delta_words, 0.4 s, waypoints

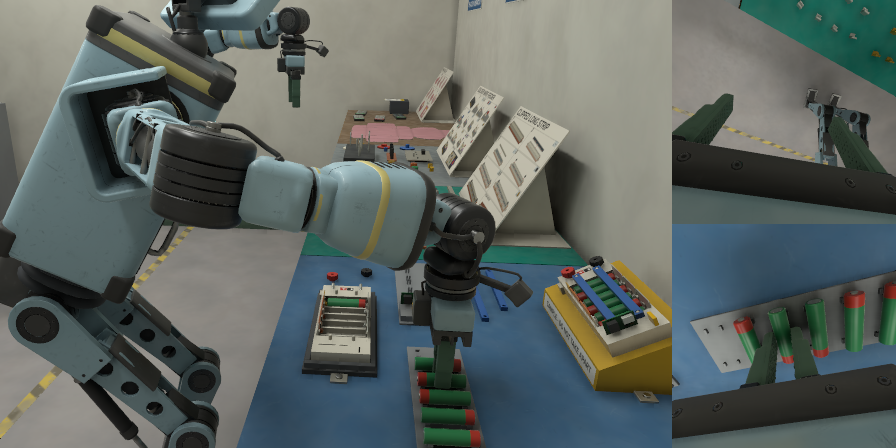R 150 432 656, -1 100 0, -7 0 -100, 18. L -113 186 1604, 0 100 0, 16 0 -99, 110. Base. Camera 1257, 1 32 95, 100 -2 0

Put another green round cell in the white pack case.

R left 2 up 10 away 2 tipaway 0 close 7 L right 0 B500500500
